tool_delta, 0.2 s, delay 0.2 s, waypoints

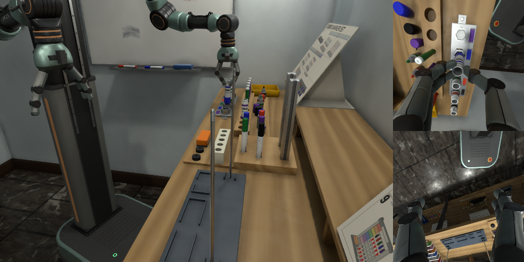R -356 203 662, 0 100 0, 53 0 85, 126, tips 0 -75 146, 12 74 147, -12 74 147. L 131 270 1121, 3 100 -1, -98 3 20, 11, tips 0 16 145, 12 -12 147, -12 -13 146. Base. Camera 1201, -1 41 91, 100 2 0

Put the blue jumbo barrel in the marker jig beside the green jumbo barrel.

R500500500500500500500 L501499521500500498489t500488496i500509496m500509497 B500500500
